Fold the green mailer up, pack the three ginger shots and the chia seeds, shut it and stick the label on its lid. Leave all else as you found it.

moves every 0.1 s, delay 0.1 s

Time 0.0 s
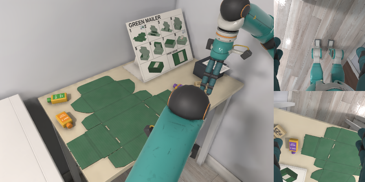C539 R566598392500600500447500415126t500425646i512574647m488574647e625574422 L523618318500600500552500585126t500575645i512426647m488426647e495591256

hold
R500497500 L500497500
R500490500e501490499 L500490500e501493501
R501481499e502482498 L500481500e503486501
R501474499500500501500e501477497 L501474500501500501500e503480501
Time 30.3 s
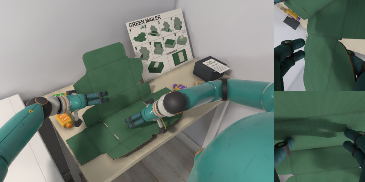C539 R504647391456577546423493437086t500448645i512551647m488551647e588621406 L464626396561540568423551539051t500535645i512467647m488467646e430589283

Rt500504501 L514511477512509509500
Ri500500499 L512513481511508510500
L510513484509508511500t500497500
L509513486508508513500t500497500
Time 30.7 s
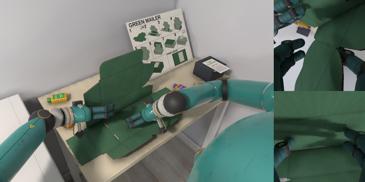C539 R504647391456577546423493437086t500448645i512551647m488551647e588621406 L472629385566537565425530559050t500535646i512467647m488467646e429593274

L508513487507508513500t500497500
L507513488507508513500t500497500
Ri500499501 L505512489507508513500
L505512490507508513500
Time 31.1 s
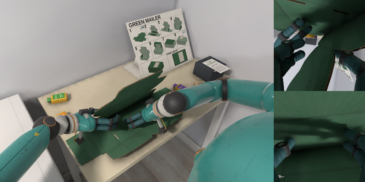C539 R504647391456577546423494437086t500448645i512551646m488551647e588621406 L476634379566543562429508570049t500534646i512467647m488467646e429593271

L505512490506508513500
L504512491506508513500t500498499
L503509494503505508500
hold
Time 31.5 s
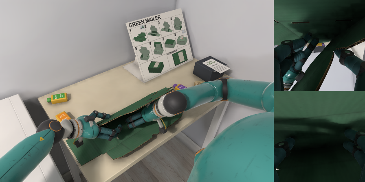C539 R504647391456577546423494437086t500448645i512551647m488551647e588621406 L478639375563550559438486578051t500536646i512467647m488467646e429592269

Rt500505502 Lt500494499
Lt500493499
Ri500498500 Lt500492499
Lt500491499
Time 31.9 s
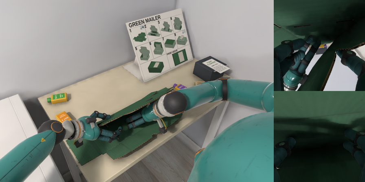C539 R505647391456577546423494437086t500448646i512551647m488551647e588621406 L478640375563551559440484578053t500538646i512467647m488467646e429592269

Lt500490499
Rt500505500
Lt500489499
L500503500
Ri500498501 L498499503496497493500t500489498e500499503
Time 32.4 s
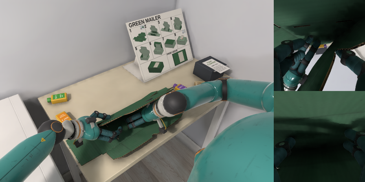C539 R504647391456577546423494437086t500448646i512551646m488551647e588621406 L478640375563551559440484578052t500537646i512467647m488467646e429592269

L496494507493494487500t500489498
L494491510492492486500
L494489512491491485500
L493488513492491485500t500496499
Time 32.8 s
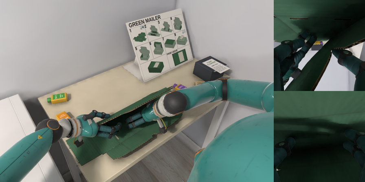C539 R504647391456577546423494436086t500448646i512551647m488551647e588621407 L477637377565546560433498574045t500530645i512467647m488467646e429592271

L493489513492491486500t500499500
L492490513492492487500t500501500
L491490515491492487500t500502500
L489489517490492487500t500503501
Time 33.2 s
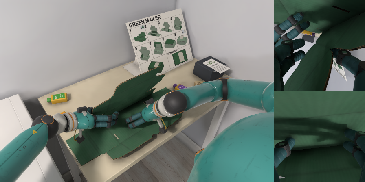C539 R504647391456577545423494436086t500448646i512551647m488551647e588621407 L474632382566539564426521564043t500528644i512467647m488467646e429593273

Ri500497500 L487488518490493489500t500503501
L482489516491494491500t500503501
L476489509493495494500t500503500
L470487494496497497500
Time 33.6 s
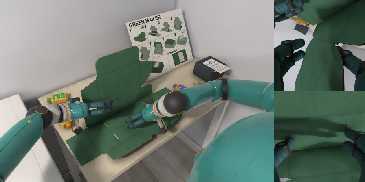C539 R504647391456577545423494436086t500448646i512551647m488551647e588621407 L469627388566537565425540553047t500531645i512467647m488467646e429591278

L467484480
L466483472
L468485472
L480491483
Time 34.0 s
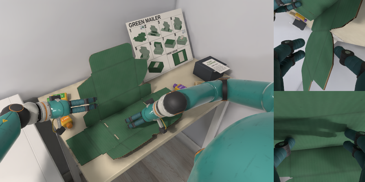C539 R504647391456577546423494437086t500448645i512551646m488551647e588621407 L456621383565537566425546548050t500534645i512467647m488467646e428586271

L493497495
hold
hold
hold
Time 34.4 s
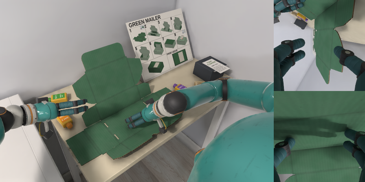C539 R504647391456577546423494437086t500448645i512551646m488551647e588621407 L450617377565537566425546548050t500534645i512467647m488467646e428584266

Rt500506500
L499502501
L499502502
Rt500506501
Ri500496501
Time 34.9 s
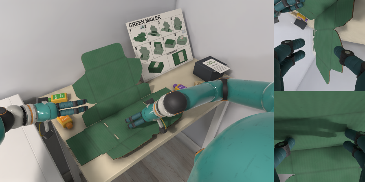C539 R504647391456577545423494436086t500448645i512551646m488551647e588621407 L450617377565537566425546548050t500534645i512467647m488467646e428584267

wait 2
R503490496t500511498i500490498m500491498 L504499496494498504500t500509500i500491500m500491500
R506472493497499500500t500513492i500488493m500488493 L509496491487497508500t500517500i500483500m500483500
R506466492500495499500i500488489m500487490 L511492488485496510500t500524500i500476500m500476500
R508477491502491496500t500505492i500490486m500489486 L511494488486496510500t500525500i500474500m500475500
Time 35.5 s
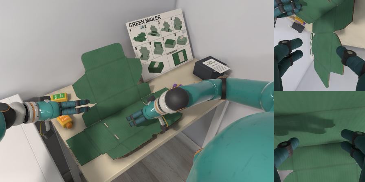C539 R506641390456578544423493436067t500458643i512542644m488543644e587620407 L451617375561546564422546542065t500542646i512460647m488459647e427578265

R508488493503488493500t500503494i500496493m500496493 L510495488486497510500t500524500i500476500m500477500
R506496495503485491500i500497494m500497494 L510495489485497509500t500514500m500485499
R506499495504484491500t500501498i500499498m500499498 L510494489485496509500t500507499i500493499
R506500495504485492500t500501498 L510495490486496510500t500503500
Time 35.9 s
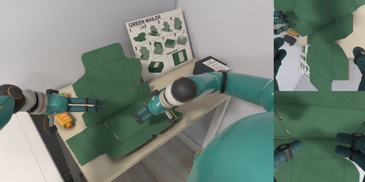C539 R509635386456581539436502423052t500464634i512533632m488533632e586614410 L456614370550567554414542528124t500571646i512430647m488431647e428566264

R506500495504484491500t500502497 L512496494487494509500t500501500
R506500495504484491500t500505499i500497499m500497499 L513498499488491507500m500499500
R506500495504484491500t500511499i500491497m500491497 L514500505489488507500
R506500495504485491500t500500499i500501500m500501500e500487506 L515502509491487506500
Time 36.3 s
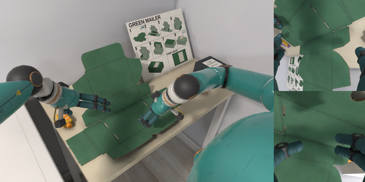C539 R512634384458584534457515411048t500466631i512531631m488531631e587610413 L461613367536582544407535511126t500573646i512428646m488429646e429558268

R507500495504485491500m500503501e500486506 L516502511492486505500
R506499495504485491500t500495499e500487505 L516502511492485505500e509484528
R506500495504484491500e500482506 L516502512492485506500
R506500495504484491500e499477507 L516502512492485506500
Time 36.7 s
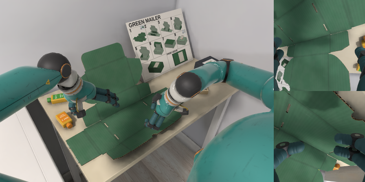C539 R515634382462587531481525405047t500467630i512531630m488531631e587604415 L467614372521590538405527487126t500573646i512428646m488428646e432552279

R506500494504484491500e498481505 L515503511492485505500
R506499494504485491500e497487503 L515501512492485506500
R506500495504485491500e497490502 L515502512492485506500
R506500495503485491500 L516502512493485506500
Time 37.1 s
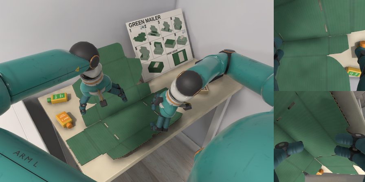C539 R517634380466590528505532405048t500467630i512532631m488532631e586596417 L472615376507595531408518466126t500573646i512428646m488428646e438547294

R505499495503484491500e496487502 L516503511493485506500
R506500495504484491500e495479503 L515506511492486505500
R506500495504485492500e494480502 L513514512494489503500
R506500495504485492500 L511524513496493502500
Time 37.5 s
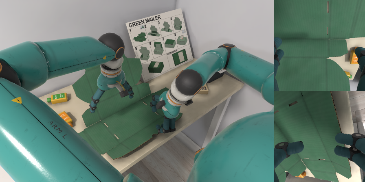C539 R520634377473592526534535413048t500467630i512532631m488532631e584590418 L479616382492598517418503443126t500573646i512428646m488428646e447543309

R505504495504485491500 L509537512
R504510495503486492500 L506545511500499501500
R503525497502492495500 L503549508
R501536499 L501547506
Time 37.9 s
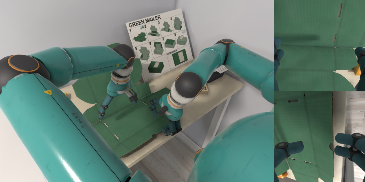C539 R522635375477594527555535424048t500467630i512532631m488532631e581587418 L483628387489599513422499437126t500573646i512428646m488428646e452551320

R500526499 L501533503
R500509499 L500519501
L500512500e502501502
L500512499e503501503
